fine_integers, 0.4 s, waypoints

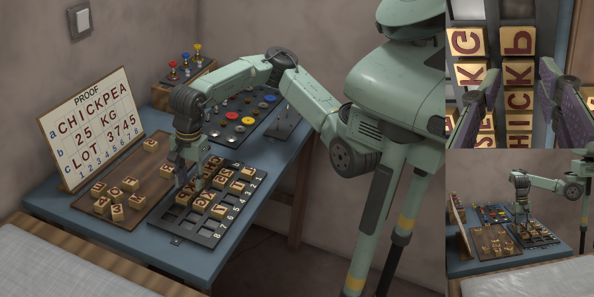R 563 252 56, 0 0 -100, 97 25 0, 40. Base. Camera -145 913 852, 54 -61 -58, -74 -68 2
56285,25195,5633,19229,24837,2,4034,0,0,0

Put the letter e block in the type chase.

60788,29333,7384,23392,20967,-6,4569,-3,3,1
